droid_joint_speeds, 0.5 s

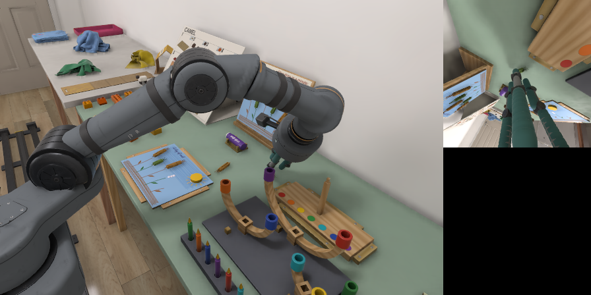R joints -30 57 53 62 11 86 -44, 682 18 784, 21 52 -83, -30 -77 -56, 27. Torso joints 572. Base. Camera 179 -456 1276, 47 69 -55, 83 -56 1

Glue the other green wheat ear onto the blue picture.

[-0.12, 0.06, 0.07, 0.04, 0.11, -0.18, 0.06, 0.79, 0.000, 0.000, 0.000, 0.000]
